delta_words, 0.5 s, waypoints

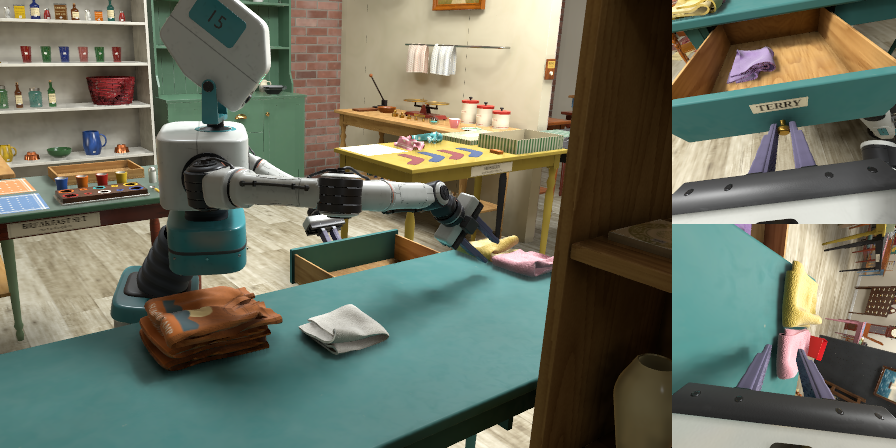R 394 506 1484, 65 63 43, 53 -78 34, 46. L 32 675 1844, 42 64 -64, -83 -1 -55, 21. Base. Camera 1350, 1 29 96, 100 -2 0

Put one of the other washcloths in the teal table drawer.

R right 49 down 22 near 13 tipaway 1 cw 1 tipright 3 L right 2 away 1 tipaway 0 close 21 B500500500
